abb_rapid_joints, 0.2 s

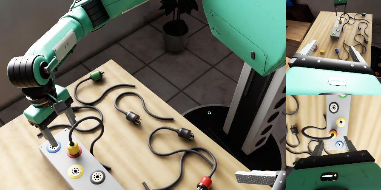R joints 69 16 -58 72 -104 100 -63, 680 -49 141, -10 24 -97, 93 37 0, 66. L joints 25 53 15 117 -81 92 -42, 515 367 332, 45 -69 -57, -90 -35 -27, 110. Torso joints 599. Camera 761 474 879, -34 -54 -77, -84 54 0
T_ROB_R: MoveAbsJ [68.8,16.3,-57.9,72.4,-104.4,99.9,-62.7], vmax, fine, tool0;
T_ROB_R: g_MoveTo 66.0;
T_ROB_L: MoveAbsJ [24.6,52.6,15.5,116.6,-81.4,92.0,-41.9], vmax, fine, tool0;
T_ROB_L: g_MoveTo 110.0;
Set_torso [599.1];

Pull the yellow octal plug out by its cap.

T_ROB_R: MoveAbsJ [66.2,16.1,-59.5,72.3,-105.7,97.0,-63.6], vmax, fine, tool0;
T_ROB_R: g_MoveTo 57.0;
